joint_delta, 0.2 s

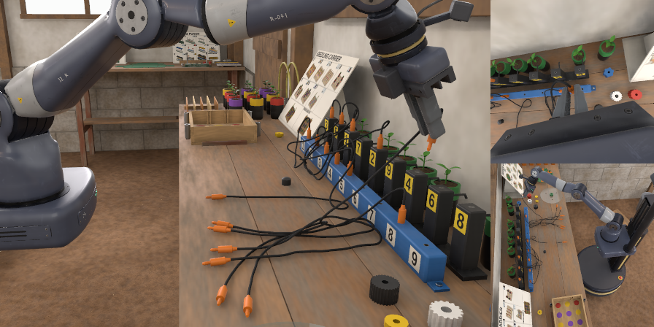R joints 31 67 11 20 80 -40, 734 -315 227, 48 10 -87, 18 -98 -1, 11. Torso joints 484. Base. Camera 391 -924 373, 12 95 -30, 99 -12 0

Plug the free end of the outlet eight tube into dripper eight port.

R491514506509410548489 B500500500
